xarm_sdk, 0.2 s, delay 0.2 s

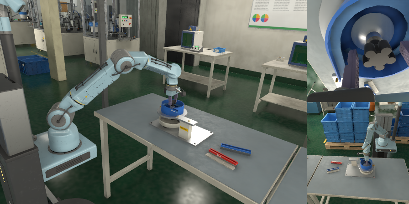R 623 -241 160, 0 0 -100, 99 15 0, 57. Base. Camera -349 -995 661, 68 63 -38, 69 -72 4
arm.set_servo_cartesian([622.6, -241.1, 160.3, 179.8, 0.0, 98.6])
arm.set_gripper_position(671)
base.move(0.0, 0.0, 0.0)

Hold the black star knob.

arm.set_servo_cartesian([629.5, -247.0, 160.2, 179.8, 0.0, 116.2])
arm.set_gripper_position(199)
